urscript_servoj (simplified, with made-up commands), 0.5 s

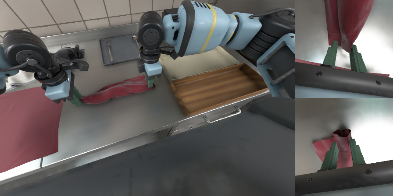R joints 121 33 -91 105 92 -89 -18, 486 -120 35, 0 1 -100, -100 -2 0, 26. L joints 129 40 -101 110 -84 83 -21, 480 171 33, 0 0 -100, -100 -1 0, 26. Torso joints 381. Base. Head -17 57. Camera 190 -20 389, 52 -16 -84, -29 -96 0
right: servoj([2.1149, 0.5695, -1.5856, 1.8378, 1.6051, -1.5574, -0.3180])
right: rq_move(195)
left: servoj([2.2588, 0.7011, -1.7701, 1.9148, -1.4690, 1.4469, -0.3712])
left: rq_move(194)
set_torso([0.381])
set_base([0.000, 0.000, 0.0000])
set_head([-0.2993, 1.0002])

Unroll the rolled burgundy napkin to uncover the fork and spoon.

right: servoj([2.1415, 0.5688, -1.5595, 1.8338, 1.6387, -1.5908, -0.3199])
right: rq_move(188)
left: servoj([2.2881, 0.7021, -1.7440, 1.9106, -1.4326, 1.4833, -0.3762])
left: rq_move(187)
set_base([0.000, 0.000, 0.0001])
